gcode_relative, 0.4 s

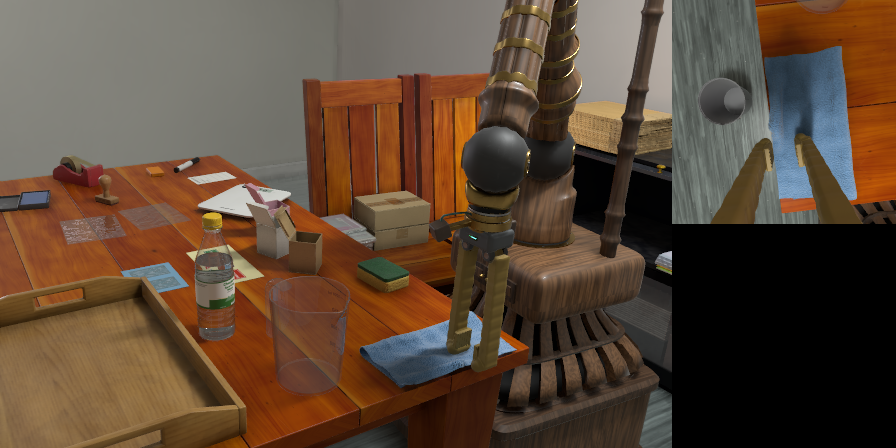R 606 500 782, 0 -2 -100, 11 -99 2, 35. Camera 1227 1236 1350, -42 -84 -36, -90 44 3

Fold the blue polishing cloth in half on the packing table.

G91 G1 X2.2 Y-8.7 Z-0.8 A-0.6 B0.1 C0.1 S9.5
